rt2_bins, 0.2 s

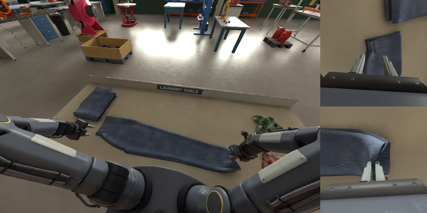R 322 -372 903, 0 1 -100, 0 -100 -1, 8. L 295 543 943, 42 0 -91, 88 -26 41, 44. Base. Head 11 49. Camera 48 16 1582, 65 13 -75, 20 -98 0

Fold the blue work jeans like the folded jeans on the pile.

0 129 141 148 122 128 128 245 128 128 128 128 128 128 154 128 128 128 128 128
